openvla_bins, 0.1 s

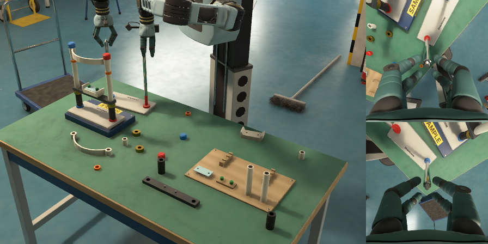R -349 -360 2034, 0 85 53, -96 16 -25, 21, tips 19 -19 131, 19 18 131, -19 18 131, -19 -18 131. L -149 -300 1939, 0 85 52, 3 -52 85, 20, tips 19 18 131, 19 -18 131, -19 -18 131, -19 18 131. Base. Camera 1787, 0 -85 -52

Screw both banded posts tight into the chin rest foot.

127 129 127 128 103 111 47 128 128 128 128 128 128 128 128 128 128 128 128 127 127 130 128 91 105 46 128 128 128 128 128 128 128 128 128 128 128 128 128 128 128
